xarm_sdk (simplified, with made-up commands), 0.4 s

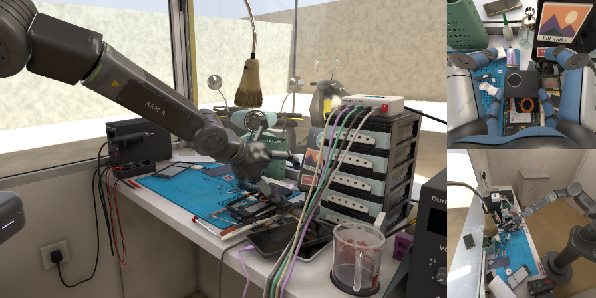R 708 296 83, 59 55 -59, 18 -80 -58, 105, tips 0 -61 146, 60 0 146, 1 61 147, -61 -1 147. Camera 641 -450 361, -8 96 -26, 100 7 -3
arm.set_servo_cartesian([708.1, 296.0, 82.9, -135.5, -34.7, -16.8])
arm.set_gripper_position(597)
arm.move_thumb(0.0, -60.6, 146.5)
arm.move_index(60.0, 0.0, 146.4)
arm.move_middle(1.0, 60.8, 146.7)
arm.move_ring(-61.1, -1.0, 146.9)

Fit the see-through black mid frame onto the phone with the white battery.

arm.set_servo_cartesian([713.2, 302.5, 64.9, -135.9, -31.9, -16.1])
arm.set_gripper_position(511)
arm.move_thumb(0.0, -60.3, 146.5)
arm.move_middle(-5.0, 52.8, 146.7)
arm.move_ring(-53.1, 5.0, 146.9)
